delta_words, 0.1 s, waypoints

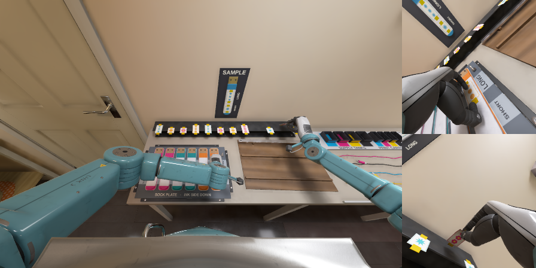R 459 498 493, 1 64 77, 13 -76 64, 0, tips 15 38 124, 17 50 125, 6 44 66. L 69 612 290, 0 100 5, 0 5 -100, 23, tips 16 -20 106, 17 -73 108, 6 -43 74. Base. Head 0 50. Camera 627, 0 77 64, 100 0 0

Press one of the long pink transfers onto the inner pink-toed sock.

R up 1 near 1t501504499i500499499m500500500 L left 1 down 4 cw 1 close 1t500499500i500500500m500500500 B500500500 E495495
